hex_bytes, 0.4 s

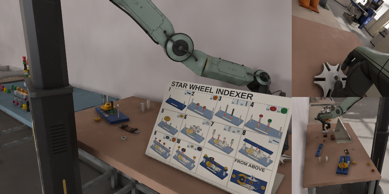R 452 415 752, 0 100 0, -1 0 -100, 21, tips 22 28 129, 23 84 131, 8 52 89, -13 48 79. Base. Camera 442, 0 27 96, 100 1 0

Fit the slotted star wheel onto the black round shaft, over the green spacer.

8307E88E78027F1669D20800800800800800800800800800800800800800800800
